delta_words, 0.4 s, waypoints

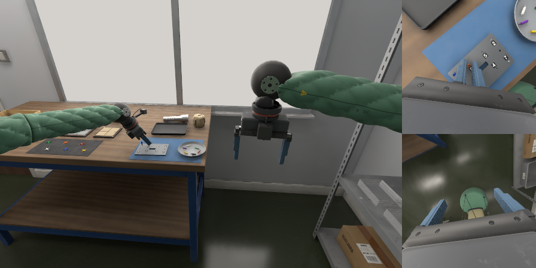R 159 320 464, 0 100 0, 98 0 -19, 110. L -267 519 883, 41 87 27, 55 0 -84, 13. Camera 550, 0 47 88, 100 0 0

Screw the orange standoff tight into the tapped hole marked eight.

R left 1 tipaway 0 L left 1 up 1 near 2 ccw 32
